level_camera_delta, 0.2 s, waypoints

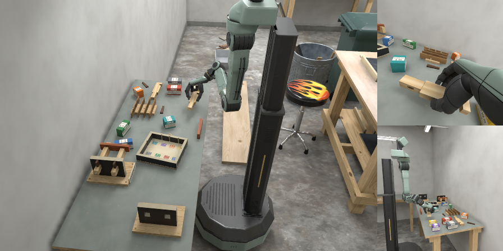R 26 1152 1756, -18 92 -33, -96 -9 27, 39, tips 20 22 149, 31 79 150, 8 80 150, -14 51 68. Base. Camera 1237, 0 62 78, 100 0 0

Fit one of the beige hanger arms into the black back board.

R491475491491497501485t502522496i498490497m500491497r500501500 B500500500
